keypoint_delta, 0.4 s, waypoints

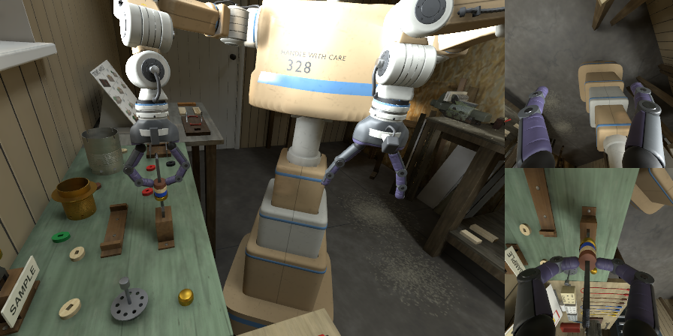R -176 310 456, 6 98 -18, 95 0 33, 21, tips 0 -21 129, 0 16 130. L 251 264 438, 0 100 0, -97 0 23, 126, tips 0 75 146, 0 -74 147. Base. Camera 454, 4 48 88, 100 -8 0

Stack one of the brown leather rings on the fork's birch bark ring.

R500487499486500497513500506t500491501i500510500 L500500500500500500500500500 B500500500
